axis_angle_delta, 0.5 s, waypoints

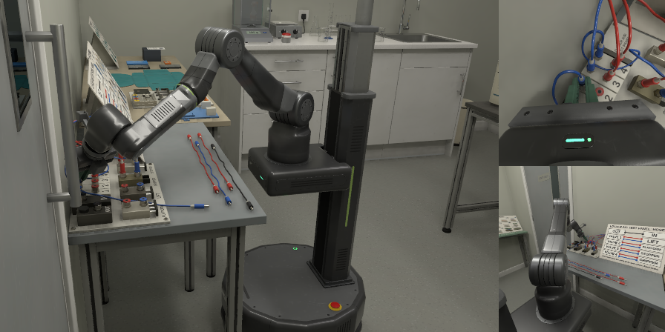R 733 255 73, 36 -52 -77, -82 -58 0, 11. Base. Camera 650 1490 590, -27 -89 -38, -96 28 4

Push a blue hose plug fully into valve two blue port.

position: 0.0 0.0 -0.1; rotation: 0.73 0.68 -0.02 0.7; gripper: 2.3
base: 0.0 0.0 0.0
